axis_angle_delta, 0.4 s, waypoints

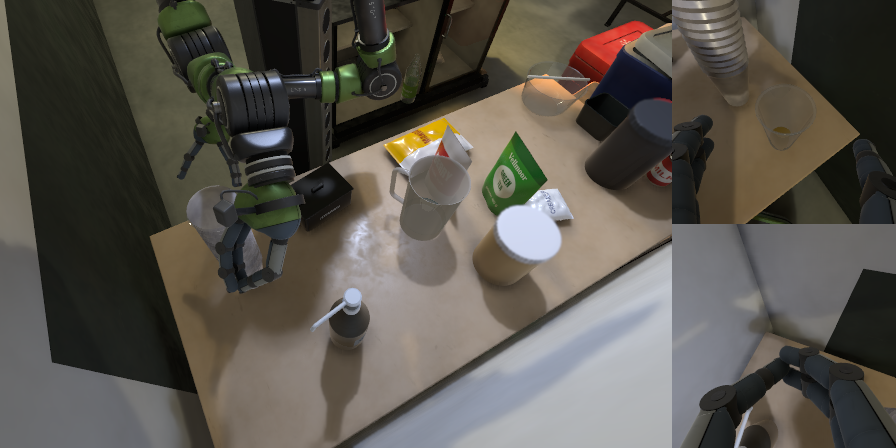R 683 260 1199, 68 -18 -71, -29 -96 -4, 0, tips 0 -4 144, 12 5 147, -12 5 146. L 372 -38 925, 76 11 -64, 14 -99 0, 126, tips 0 76 146, 12 -74 146, -12 -74 147. Camera 810 429 1662, -47 -13 -87, -29 96 1

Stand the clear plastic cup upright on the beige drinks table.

right position: 0.0 0.0 0.0; rotation: 0.75 0.44 0.50 0.1; thumb: 0.0 0.0 0.0; index: 0.0 -0.1 0.0; middle: 0.0 -0.1 0.0
left position: -0.1 -0.3 0.1; thumb: 0.0 0.0 0.0; index: 0.0 0.0 0.1; middle: 0.0 0.1 0.0
